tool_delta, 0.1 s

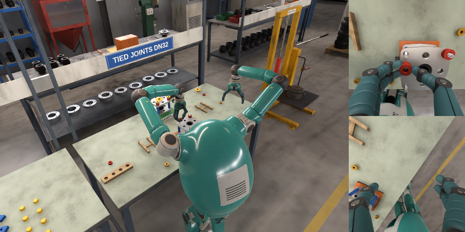R 380 890 1451, 0 100 0, 96 -1 -28, 121, tips 0 -70 145, 12 68 146, -12 68 147. L -1 950 1333, 1 100 0, 80 -1 60, 17, tips 0 17 144, 12 -17 146, -12 -17 146. Base. Camera 1111, -3 57 82, 100 5 0

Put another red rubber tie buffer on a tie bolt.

R500500500500500500499t500500500i500499500m500500500 L504500501500500500484t500485494i500513495m500514495 B500500500
